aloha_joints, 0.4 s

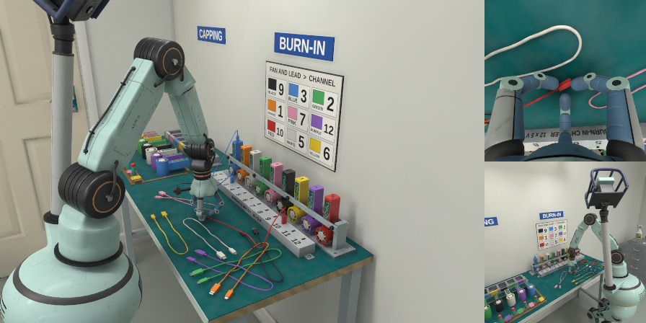R joints -26 24 124 -16 24 -10, 331 167 9, 1 -3 -100, 65 76 -2, 23, tips 0 -20 133, 16 10 132, -17 10 133. Torso joints 208. Base. Camera -131 -939 683, 45 82 -37, 87 -49 -1
[-0.451, 0.415, 2.169, -0.277, 0.413, -0.166, 0.16, 0.000, -0.020, 0.133, 0.016, 0.010, 0.132, -0.017, 0.010, 0.133, 0.208, 0.000, 0.000, 0.000]

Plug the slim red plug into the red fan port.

[-0.451, 0.431, 2.164, -0.292, 0.407, -0.150, 0.19, 0.000, -0.020, 0.133, 0.021, 0.012, 0.138, -0.018, 0.010, 0.133, 0.208, 0.000, 0.000, 0.000]
